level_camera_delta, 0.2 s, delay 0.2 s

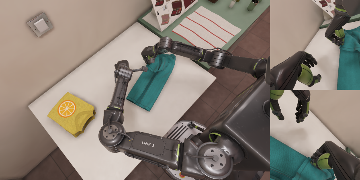R 45 900 604, 7 100 -6, -83 9 55, 0, tips 15 39 125, 21 51 126, 4 49 126, -13 47 122, -27 49 109. L -85 854 503, -1 100 7, 21 7 -98, 36, tips 15 -22 124, 21 -72 125, 4 -72 125, -13 -73 121, -28 -75 109. Base. Camera 942, -4 91 42, 100 4 0

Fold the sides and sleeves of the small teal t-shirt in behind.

R503491498503497504500t501517494i499491497m500496498r500500500l500501500 L500500500500500500499t500500500i500500500m500501500r500500500l500501500 B500500500
